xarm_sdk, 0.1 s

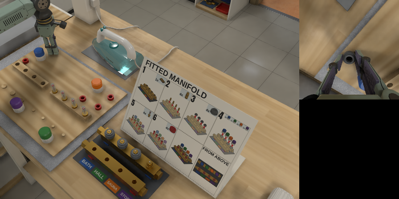R 815 246 31, 0 0 -100, -76 -65 0, 34. Base. Camera 260 -825 981, 48 43 -76, 65 -76 -1
arm.set_servo_cartesian([815.1, 245.7, 30.5, -179.8, 0.1, -49.1])
arm.set_gripper_position(240)
base.move(0.0, 0.0, 0.0)

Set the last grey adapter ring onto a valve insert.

arm.set_servo_cartesian([815.0, 244.3, 36.5, -179.9, 0.1, -49.1])
arm.set_gripper_position(8)
